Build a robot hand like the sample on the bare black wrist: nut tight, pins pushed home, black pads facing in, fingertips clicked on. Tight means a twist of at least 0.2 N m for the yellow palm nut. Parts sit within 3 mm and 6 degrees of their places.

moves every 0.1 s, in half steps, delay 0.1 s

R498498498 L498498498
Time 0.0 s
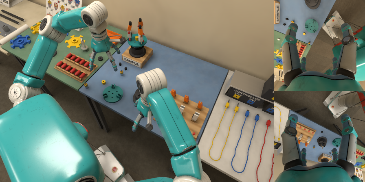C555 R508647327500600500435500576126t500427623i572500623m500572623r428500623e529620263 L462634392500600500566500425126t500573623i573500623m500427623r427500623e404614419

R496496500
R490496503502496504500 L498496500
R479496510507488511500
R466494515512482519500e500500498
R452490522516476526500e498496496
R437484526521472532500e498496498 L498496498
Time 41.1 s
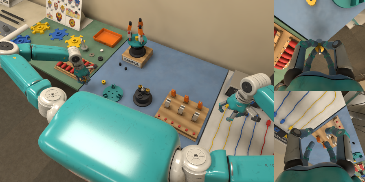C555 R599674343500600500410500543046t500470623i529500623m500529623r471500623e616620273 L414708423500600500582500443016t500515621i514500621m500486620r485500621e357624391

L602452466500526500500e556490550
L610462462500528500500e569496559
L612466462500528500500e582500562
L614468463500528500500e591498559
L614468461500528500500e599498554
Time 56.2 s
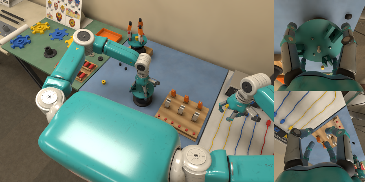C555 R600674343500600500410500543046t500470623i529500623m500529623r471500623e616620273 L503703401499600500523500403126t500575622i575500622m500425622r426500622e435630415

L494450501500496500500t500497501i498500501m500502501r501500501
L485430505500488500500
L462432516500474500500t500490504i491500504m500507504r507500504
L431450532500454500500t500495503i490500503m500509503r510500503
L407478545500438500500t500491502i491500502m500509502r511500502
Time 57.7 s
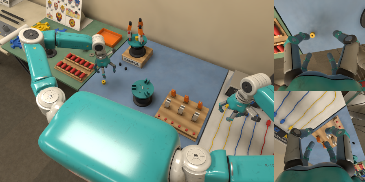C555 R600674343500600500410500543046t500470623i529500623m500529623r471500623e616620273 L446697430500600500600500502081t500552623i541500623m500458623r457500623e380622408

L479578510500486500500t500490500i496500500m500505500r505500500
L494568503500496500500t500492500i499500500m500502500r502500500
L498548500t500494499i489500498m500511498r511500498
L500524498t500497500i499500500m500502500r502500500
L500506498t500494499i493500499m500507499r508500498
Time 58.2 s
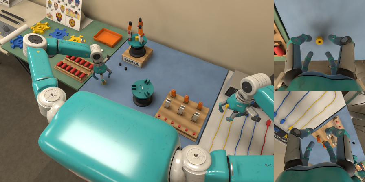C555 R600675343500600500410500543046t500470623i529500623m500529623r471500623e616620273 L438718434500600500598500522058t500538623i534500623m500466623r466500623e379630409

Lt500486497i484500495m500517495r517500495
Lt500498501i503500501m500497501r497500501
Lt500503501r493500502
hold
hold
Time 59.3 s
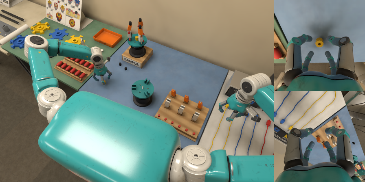C555 R600674343500600500410500543046t500470623i529500623m500529623r471500623e616620273 L438720434500600500598500522054t500534623i533500623m500466623r467500623e380632410

L498522498t500488500i487500500m500512500r513500500
L498510498t500491500m500509500
Lt500494498i490500496m500510496r510500496
Lt500497500i496500500m500503500r504500500
Lt500495498i493500497m500507497r507500497
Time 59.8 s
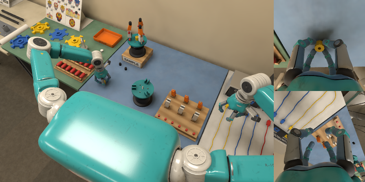C555 R600674343500600500410500543046t500470623i529500623m500529623r471500623e616620273 L438727433500600500598500522026t500520623i519500623m500481623r481500623e380635410

Lt500488494i482500491m500517491r517500491
Lt500481488i472500481m500527482r528500481
Lt500482489
Li474500483m500525484r526500483
L500486500t500482490i473500482m500526483r527500482
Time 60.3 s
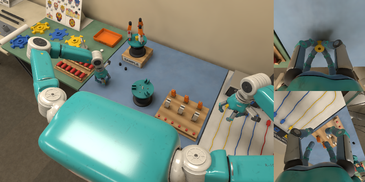C555 R600674343500600500410500543046t500470623i529500623m500529623r471500623e616620273 L438727433500600500598500521017t500516621i515500621m500485621r485500621e380635410

L500470500t500482489
L500448498
L498426498
L504412496500496500500e487454487
L513408491500490500500e497454490
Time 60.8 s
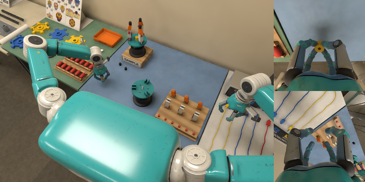C555 R600674343500600500410500543046t500470623i529500623m500529623r471500623e616620273 L438717434500600500598500522017t500516621i515500621m500485621r485500621e378630409

L532414483498478502500
L555426473498460502500
L578444461500446500500
L595462453500434500500
L603472448500428500500e586484528
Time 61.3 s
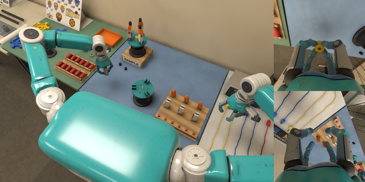C555 R600674343500600500410500543046t500470623i529500623m500529623r471500623e616620273 L449697428500600500587500548017t500516621i515500621m500485621r485500621e383621409

L603476448500426502500e596484525
L603478448500424500500e599482517
L603478450500424500500
L603478450500424500500
L605476448500426500500
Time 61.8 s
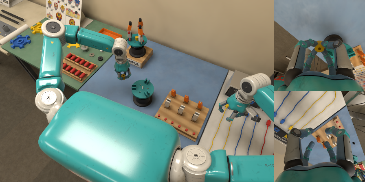C555 R600675343500600500410500543046t500470623i529500623m500529623r471500623e616620273 L478691414500600500536500593017t500516621i515500621m500485621r485500621e409616415

L597482451500430500500
L582494458500440500500
L557508471500458498500
L527520487500478498500
L507520495
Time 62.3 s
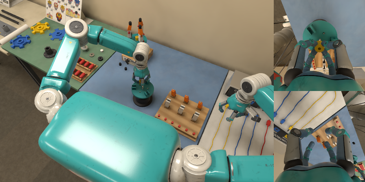C555 R600675343500600500410500543046t500470623i529500623m500529623r471500623e616620273 L502689402500600500480500598017t500516621i515500621m500485621r485500621e433615412

L498510500
hold
hold
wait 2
Lm500525484
hold
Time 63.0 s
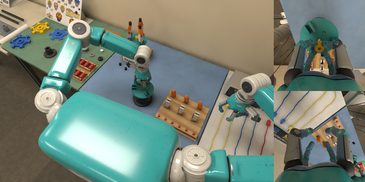C555 R600674343500600500410500543046t500470623i529500623m500529623r471500623e616620273 L503692402500600500477500597017t500516621i515500621m500485621r485500621e435617413

hold
L500498496504500500500
L501500494506500503500
L500504496
L500506498
L500510500
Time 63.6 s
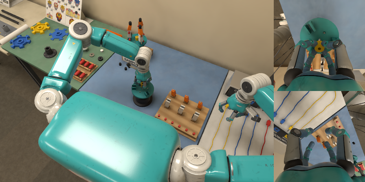C555 R600674343500600500410500543046t500470623i529500623m500529623r471500623e616620273 L503693401499600502477498597017t500516621i515500621m500485621r485500621e436616412

L500510500
L498510498
L498512498
L498512498
L500506500
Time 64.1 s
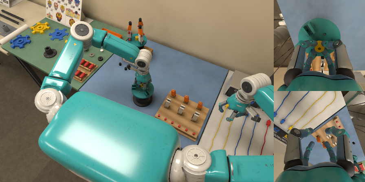C555 R600674343500600500410500543046t500470623i529500623m500529623r471500623e616620273 L503697401499600502477498597017t500516621i515500621m500485621r485500621e437618412

L500502500
hold
hold
L498496500500546500500i473501482r526501483
L498496500500594502500
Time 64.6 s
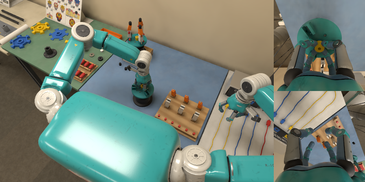C555 R600674343500600500410500543046t500470623i529500623m500529623r471500623e616620273 L503698401499600502477498597017t500516621i515500621m500485621r485500621e437619413

L498496500500610502500e498506502
L500496500500612502500
L500496500498612502500
L500496500498612502500
L500496498500612502500
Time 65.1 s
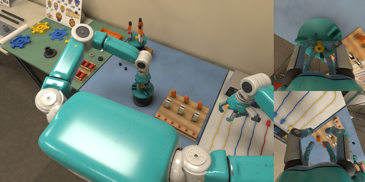C555 R600674343500600500410500543046t500470623i529500623m500529623r471500623e616620273 L503698401499600502567499574017t500516621i515500621m500485621r485500621e436622413

L500496498500612502500
L500496498498614502500e498506502
L500496498498614502500
L500496498500612502500
L500496498500612500500
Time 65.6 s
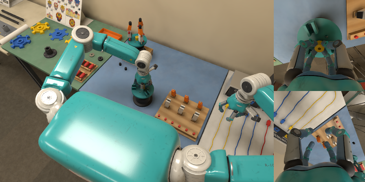C555 R600674343500600500410500543046t500470623i529500623m500529623r471500623e616620273 L503698402499600502597501478017t500516621i515500621m500485621r485500621e435625414

L500496498498612502500
L500496498500612502500e502504500
L500496498500612502500
L500496498500614502500
L500496498498614502500
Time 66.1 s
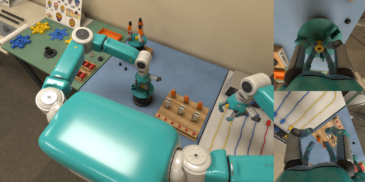C555 R600674343500600500410500543046t500470623i529500623m500529623r471500623e616620273 L503698402499600502529502404017t500515621i515500621m500485621r485500621e435627415

L500496498498612502500
L498496498500612502500e500500500
L498496498500612502500
L498496498500612502500
L498496498500612502500
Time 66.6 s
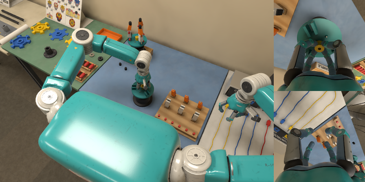C555 R600675343500600500410500543046t500470623i529500623m500529623r471500623e616620273 L503698402499600502431501428017t500515621i515500621m500485621r485500621e434629415

L498496498500612502500
L498496498500606502500
L498496498500566502500
L498496498500524502500
hold
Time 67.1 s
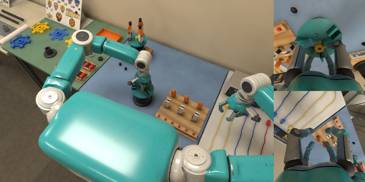C555 R600674343500600500410500543046t500470623i529500623m500529623r471500623e616620273 L503699402499600502401499510017t500515621i515500621m500485621r485500621e434631415

Lt500483490i474501482r526501483
Lt500487493i479501488m500519489r520501488
L498494498t500495498i492500497m500507497r507500497
L498492498t500501500i501500500m500499500r499500500
L498488498500494500500t500502500i502500500m500498500r498500500
L498486498502482498500
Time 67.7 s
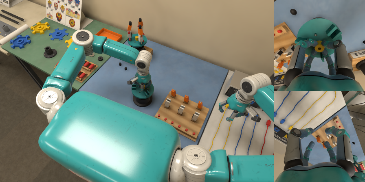C555 R600675343500600500410500543046t500470623i529500623m500529623r471500623e616620273 L503698402499600502401499512019t500517622i516500622m500484622r483500622e434631415

L500488498502446498500e500484498
L500492500500408498500
L500496500500392498500
L500496500502390498500
L498496498502390498500
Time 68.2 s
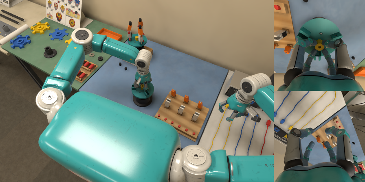C555 R600675343500600500410500543046t500470623i529500623m500529623r471500623e616620273 L503697402499600502411500454023t500518622i518500622m500482622r481500622e434628415

L498496498500388498500
L498498498500388498500
L498498500502388498500
L500496498502390498500e500488498
L500496498500390498500t500499500
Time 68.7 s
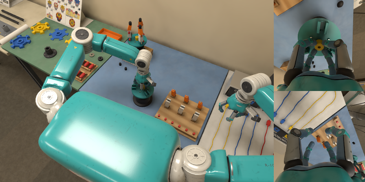C555 R600674343500600500410500543046t500470623i529500623m500529623r471500623e616620273 L503697402499600502495502400023t500518621i518500622m500482621r482500622e435627415

L500496498500388498500
L498496498502388498500
L498496498502390498500
L498498498502390498500t500499499i499500499e504486496
L498498500502388498500m500502499
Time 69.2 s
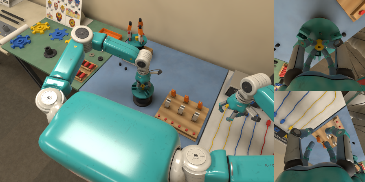C555 R600674343500600500410500543046t500470623i529500623m500529623r471500623e616620273 L503697401499600502578502437023t500518622i518500622m500482622r482500622e435625414

L500496500502388496500m500501500
L500496498500388498500
L498496498500390498500
L498496498502390498500i499500500
L498496498502388498500
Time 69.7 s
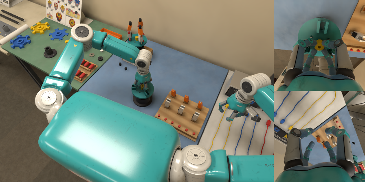C555 R600675343500600500410500543046t500470623i529500623m500529623r471500623e616620273 L503697402499600502589500545022t500518621i518500621m500482622r482500622e436622413

L500496498502388498500e505482494
L500496500500390498500i498500500m500501499
L500496498500390498500
L498498498502388498500
L498496498502388498500t500498499i498500499
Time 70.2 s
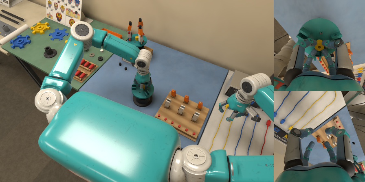C555 R600674343500600500410500543046t500470623i529500623m500529623r471500623e616620273 L503697402499600502506498600023t500518621i518500622m500482621r482500622e437618412

L498496498500388498500m500502499r501500499
L500498500500390498500e505480492
L500498500502396498500t500500501i497500499m500502500r503500499
L500500498502434498500t500493497i485500493m500514494r515500494
L498504500t500488494i479500488m500520489r521500489
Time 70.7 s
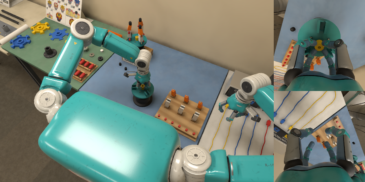C555 R600674343500600500410500543046t500470623i529500623m500529623r471500623e616620273 L503697401499600502418498557023t500518621i518500621m500482621r481500621e438613410

L498504500t500487493i479500488m500520489r521500489
L498502500500508502500t500486492i477500486m500521487r523500486
L498502500498546502500t500484491i475500484m500524485r525500484
L498502500498588502500t500483490i474500483m500525484r526500483
L498502500500608502500
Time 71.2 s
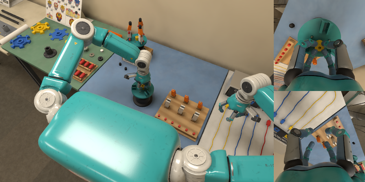C555 R600674343500600500410500543046t500470623i529500623m500529623r471500623e616620273 L503697401499600502420498560018t500516620i515500621m500485620r484500621e438614411

L500502500500614502500
L500502500498614502500
L500502500498614502500
L500500498500614502500
L500502498500614502500e500508502
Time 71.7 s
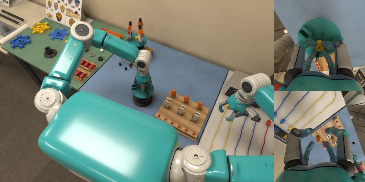C555 R599674343500600500410500543046t500470623i529500623m500529623r471500623e616620273 L503697402499600502509498600018t500516620i515500621m500485620r484500621e437619413

L500502498500614502500
L500500498500614502500
L500500498498614502500
L500502498498614502500
L500500498500614502500
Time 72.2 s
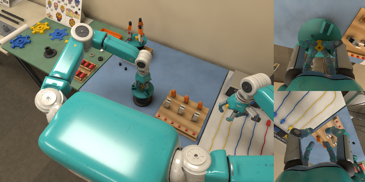C555 R600674343500600500410500543046t500470623i529500623m500529623r471500623e616620273 L503697402499600502591500542018t500516620i515500621m500485620r484500620e436621413

L500500498500614502500
L500502498500614502500
L498500498500614502500e498508502
L498500498500614504500
L498502498500614504500m501525484r525500484
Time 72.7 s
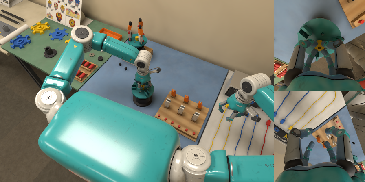C555 R600674343500600500410500543046t500470623i529500623m500529623r471500623e616620273 L503697402500600502582502443018t500516620i515500621m500485620r484500620e435624414

L498502498498614502500
L498500498498614502500
L498500498500614502500e502504500
L498502498500614502500
L498500498500614504500
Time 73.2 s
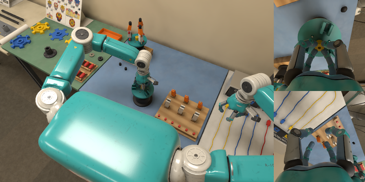C555 R600674343500600500410500543046t500470623i529500623m500529623r471500623e616620273 L503697402500600502491502400018t500516620i515500621m500484620r484500621e435626415

L498500498500614504500
L498502498498614502500
L498502500498614502500
L498500500500614502500
L500500498500606502500
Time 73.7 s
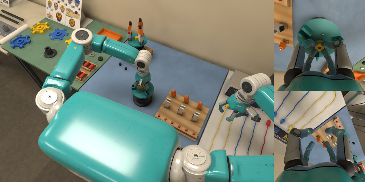C555 R600674343500600500410500543046t500470623i529500623m500529623r471500623e616620273 L503698402500600502409500458018t500516620i515500621m500485620r484500621e434629415

L500502500500568502500e500500500
hold
hold
hold
L500500498t500487493i480501489m501519489r519501490
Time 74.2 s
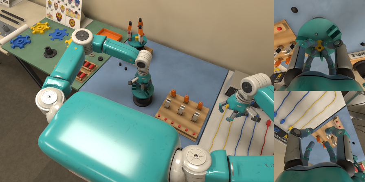C555 R600674343500600500410500543046t500470623i529500623m500529623r471500623e616619273 L503698402499600502400499506018t500516620i515500621m500485620r484500621e434629415

L500498498t500496498i493500497m500507497r507500497
L500492500500496500500t500501500i501500500m500499500r499500500
L498488500500484500500
L500490498500448498500
L500492498502412498500
L498494498502394498500
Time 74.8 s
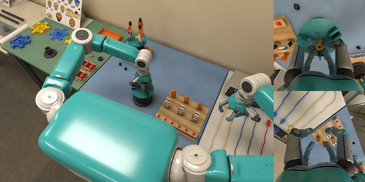C555 R600674343500600500410500543046t500470623i529500623m500529623r471500623e616620273 L503697401499600502401500487022t500518621i518500621m500482621r482500621e434628415

L498496498500390498500
L500498500500390498500t500501501i502500501m500498501r499500501
L500498500502390498500r498500501e500488498
L498498498502390498500
L498496498500390498500
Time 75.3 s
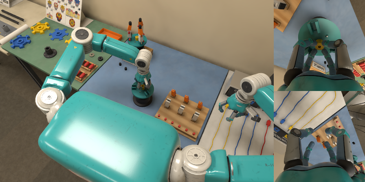C555 R600675343500600500410500543046t500470623i529500623m500529623r471500623e616620273 L503696402499600502458502409022t500518621i518500621m500482621r482500622e435626415

L500496500500390498500t500502501i502500501m500498501r498500501
L500496500502390498500i503500501m500498501
L498496498502390498500t500502501e504486496
L498496498500390498500t500502501m500498501r498500501
L498496500500390498500t500502501i502500501
